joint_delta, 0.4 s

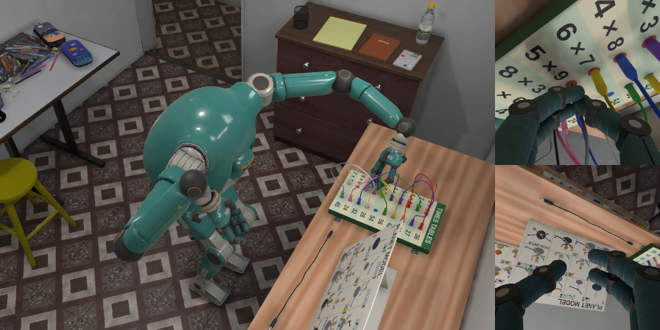R joints 14 89 70 118 111 -108 -81, 366 -397 1079, 46 21 -86, -49 87 -4, 22, tips 0 -20 145, 12 19 146, -12 19 146. L joints 106 66 -81 66 -47 74 -22, 615 208 826, -8 -58 -81, 82 -51 27, 0, tips 0 5 145, 12 -1 144, -12 -9 148. Torso joints 358. Base. Camera 768 -1097 2193, -33 61 -72, 88 48 0

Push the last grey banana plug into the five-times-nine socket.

R500501499499500501500501t500500500i500500500m500499499 L484490497490496496492500t500488494i500505498m500514494
